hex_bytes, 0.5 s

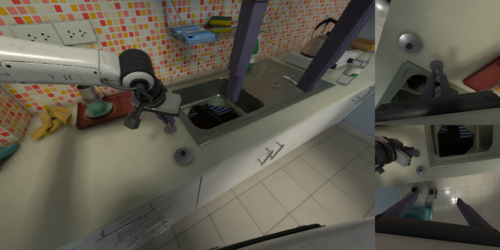R 140 117 202, 0 100 0, 98 0 20, 128. L -67 347 357, 11 90 41, -96 0 26, 13. Base. Head -12 46. Camera 432, 0 72 70, 100 0 0

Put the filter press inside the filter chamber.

8008008008008008000006E9C226677447FF65EEBB800800800800800
